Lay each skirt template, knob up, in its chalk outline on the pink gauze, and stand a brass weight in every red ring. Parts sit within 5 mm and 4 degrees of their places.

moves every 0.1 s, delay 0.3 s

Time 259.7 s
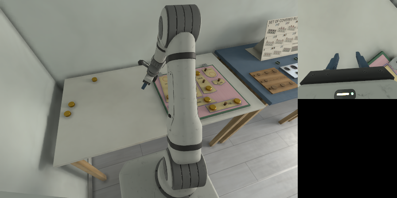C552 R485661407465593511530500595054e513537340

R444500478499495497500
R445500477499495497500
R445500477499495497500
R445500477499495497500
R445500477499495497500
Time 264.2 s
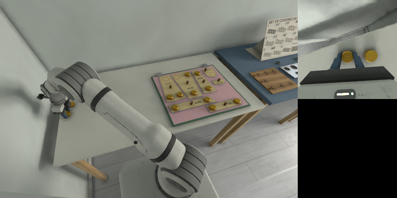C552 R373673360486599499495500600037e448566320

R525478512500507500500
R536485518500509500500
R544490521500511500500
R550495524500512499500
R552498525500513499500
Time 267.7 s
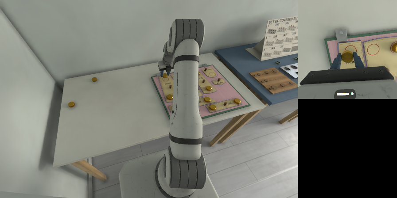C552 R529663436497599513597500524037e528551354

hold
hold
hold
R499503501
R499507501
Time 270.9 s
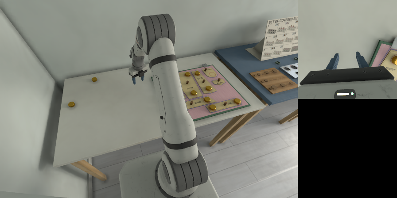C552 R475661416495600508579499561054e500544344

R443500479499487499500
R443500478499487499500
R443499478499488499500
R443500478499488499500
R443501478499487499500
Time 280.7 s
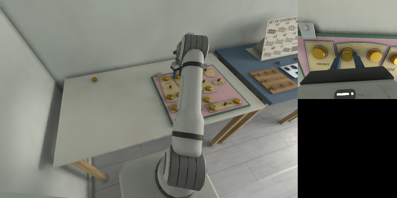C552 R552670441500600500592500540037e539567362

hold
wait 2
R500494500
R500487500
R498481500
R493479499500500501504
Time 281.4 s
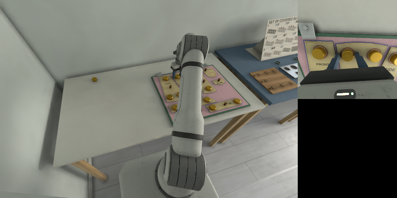C552 R552669441500600500592500540050e539566362

R482482500501500501500
R471488499502500501500
R458494499503500501500
R449498498503500501500
R443499499503500501500
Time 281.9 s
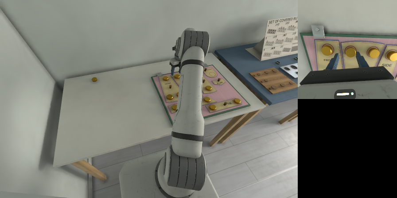C552 R546661441499600501592500540054e536560359

R440499498503500501500
R439499498503500502500
R439499498504500502500
R439500498504500502500
R438500498504500502500
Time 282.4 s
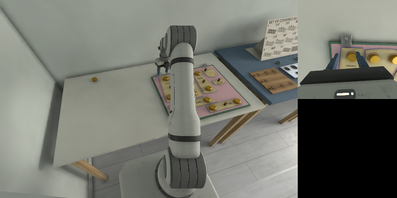C552 R518660440497600507592500540054e522556357

R438500498504500502500
R439500499503500502500
R439500499503500502500
R439500498504500502500
R439499498504500502500
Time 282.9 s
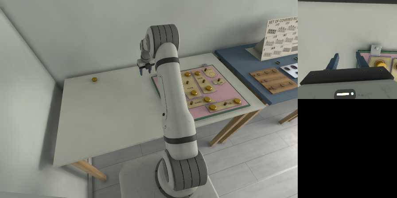C552 R486660440495599513592500540054e507555355

R439499498504500502500
R439500498504500502500
R439501498504500502500
R439500498504500502500
R439500498503500502500
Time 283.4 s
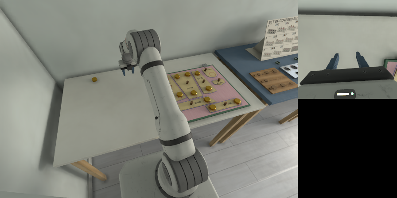C552 R456661439492598520592500540054e491559353

R439500498504500502500
R439500498504500502500
R439500498504500502500
R440500499504500502500
R446502498
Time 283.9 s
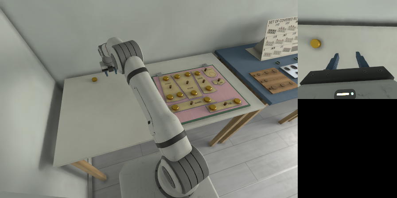C552 R425660438489596526592500539054e476569351

R454503498503500501500
R466503499
R477503499502500501500
R488503500
R493501500
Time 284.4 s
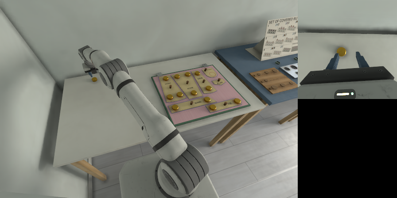C552 R399661437488594530592499539054e464587349

hold
hold
R501500500
hold
hold
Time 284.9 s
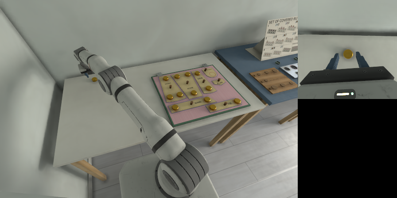C552 R396662437487594531592500539054e462592349

R500508500
R501517500
R501524500
R501522501500500500494
R501515500
R500509500
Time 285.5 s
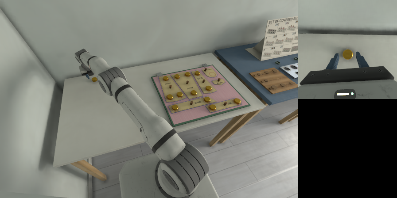C552 R396668437487594531592500539054e461595349

hold
hold
hold
R501500500500500501486
hold
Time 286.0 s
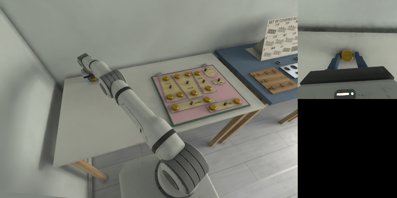C552 R396672438487594531592500539048e461598349

R500500500
hold
R500500499
R500500499500500500496
hold
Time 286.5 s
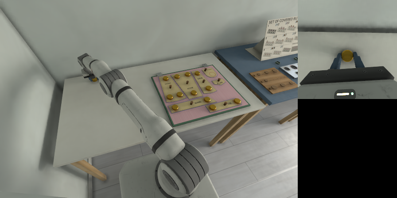C552 R396673438486594531592501539037e461597350

R500500500
hold
R500499500
R500494500
R501487500
R503478500
R507473500
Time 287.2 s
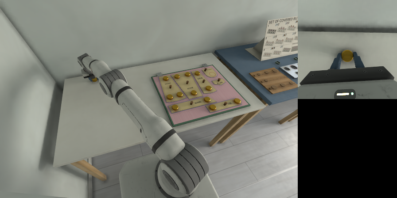C552 R396672438486594531592500539037e461597349

R517473501
R528478502500501499500
R541485503500502500500
R549490503500503500500
R556495503500503500500
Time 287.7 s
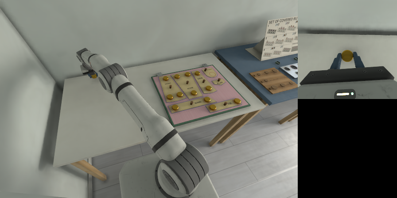C552 R401662438486594531592500539037e465583349

R559497503
R560499504500502499500
R560499504500503500500
R560499503500503500500
R560499503500503500500
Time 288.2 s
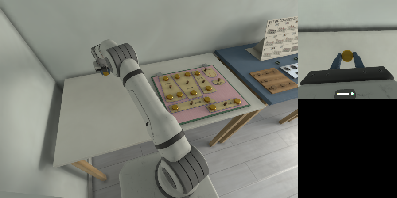C552 R427659439488594532593500536037e479564349

R560498504500503499500
R560499504500503500500
R560499503500503500500
R560499503500503500500
R559498504500503499500
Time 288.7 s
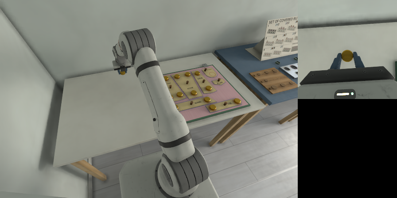C552 R457659441489594533595500531037e494554350

R560499504500503499500
R560499503500503500500
R560499503500503500500
R560499504
R560500504500502500500
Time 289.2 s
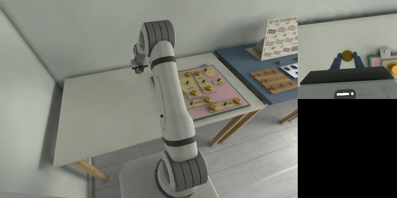C552 R487659443491594533597500526037e510549351

R560500503500503500500
R560499503500503500500
R559499503500503499500
R560499504500503499500
R560499503500503500500
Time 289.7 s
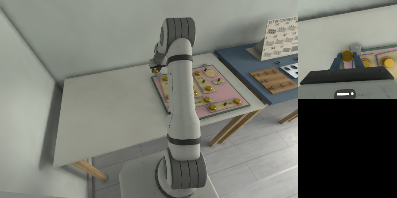C552 R517659445492594534598500522037e525548352

R560499503500503500500
R560500503500503500500
R559500504500503500500
R560499504500503500500
R560499503
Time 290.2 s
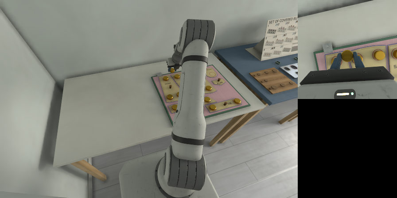C552 R547659446494594534599500517037e540551353

R560499503500503499500
R560500503500503499500
R560500503501503500500
R560500503501503500500
R559499503500503500500
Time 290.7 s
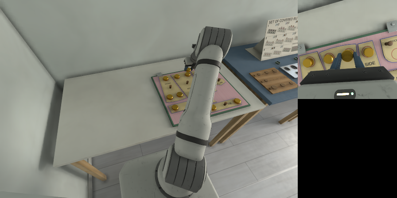C552 R578659448496594533599500512037e555559354

R558499504500503500500
R554502503
R547504503501502499500
R535507502
R525509501
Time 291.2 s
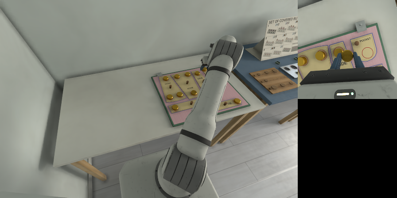C552 R608659450497594534600501507037e570573354

R515511500500501500500
R508511501
R503508501
R501505500
hold
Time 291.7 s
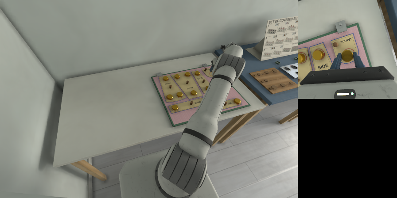C552 R622663451498594534600500506037e576584355

hold
hold
R501503499
R501506498
R501508498
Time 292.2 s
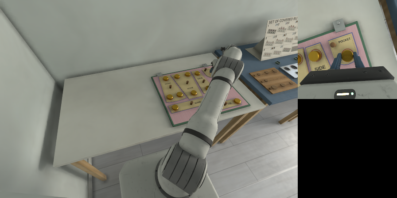C552 R622665451498594534600500506037e576585355

R501507499
R501506500
R500505500500500500513
hold
hold
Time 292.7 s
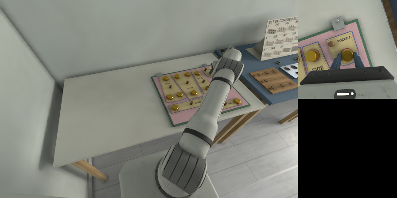C552 R623669450498594534600500506037e577587356

hold
hold
hold
R500494500
R500488499
R499480497
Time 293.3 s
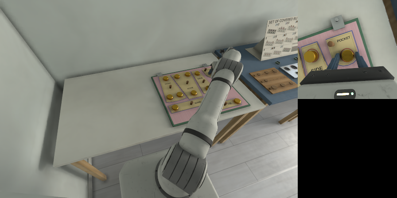C552 R623669451498594534600500506050e577587356

R497477494499500500530
R493472487497500500500
R488471478494500500500
R482469468492500500500
R478469461490500499500
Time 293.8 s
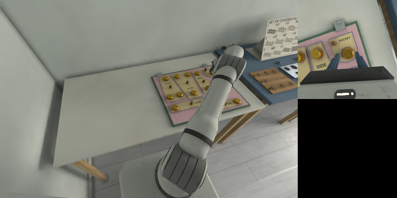C552 R621660448498595533600500506054e575579354

R476470456489500499500
R474472453488500500500
R474476453488500500500
R475478456488500500500
R479482462490499500500
